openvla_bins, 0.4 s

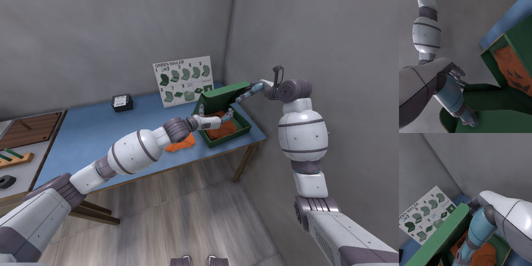R 224 -212 702, -78 11 61, 47 -54 70, 119, tips 16 -32 144, 35 134 152, 9 122 156. L 79 -117 674, 28 -69 67, -96 -27 12, 119, tips 20 13 151, 30 -129 154, 6 -130 154. Base. Head 0 50. Camera 1457, 0 -64 -77

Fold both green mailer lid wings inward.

128 128 128 128 128 128 254 128 128 128 119 126 128 121 138 124 128 128 128 128 128 128 251 128 128 128 128 128 128 128 128 128 128 128 128 128 128
